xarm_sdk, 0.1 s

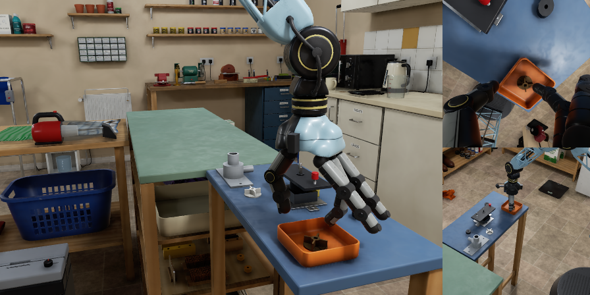R 703 19 926, 2 -2 -100, 41 -91 3, 68, tips 0 -47 176, 30 122 160, 0 44 178, -30 124 157. Camera 283 -452 1204, 44 86 -25, 89 -46 -2
arm.set_servo_cartesian([703.2, 19.2, 925.5, 178.6, -0.4, 24.1])
arm.set_gripper_position(380)
arm.move_thumb(0.0, -47.1, 175.7)
arm.move_index(30.3, 122.0, 159.5)
arm.move_middle(0.0, 44.2, 177.7)
arm.move_ring(-30.3, 124.1, 157.4)

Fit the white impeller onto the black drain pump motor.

arm.set_servo_cartesian([710.8, 73.7, 927.4, 178.5, 0.1, 8.1])
arm.set_gripper_position(379)
arm.move_thumb(0.0, -46.8, 175.6)
arm.move_index(30.3, 125.0, 156.5)
arm.move_middle(0.0, 45.1, 177.5)
arm.move_ring(-30.3, 124.3, 157.5)
